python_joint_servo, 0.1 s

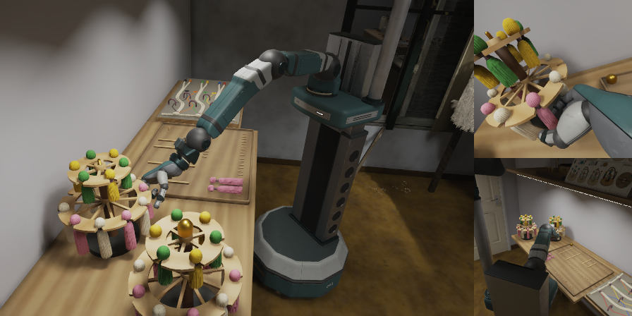R joints -12 75 52 -2 86, 876 208 85, 49 72 -49, 67 -67 -31, 20, tips 15 22 124, 15 71 125, 7 44 74. Torso joints 708. Base. Camera 1049 901 658, -47 -72 -51, -85 52 6
arm.servo_j([-0.208, 1.304, 0.914, -0.035, 1.509])
arm.gripper.move(0.020)
arm.move_thumb(0.015, 0.022, 0.124)
arm.move_index(0.015, 0.071, 0.125)
arm.move_middle(0.007, 0.044, 0.074)
torso.move(0.708)
base.move(0.000, 0.000, 0.000)

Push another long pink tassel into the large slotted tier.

arm.servo_j([-0.190, 1.216, 1.054, -0.015, 1.547])
arm.gripper.move(0.021)
arm.move_thumb(0.016, 0.022, 0.124)
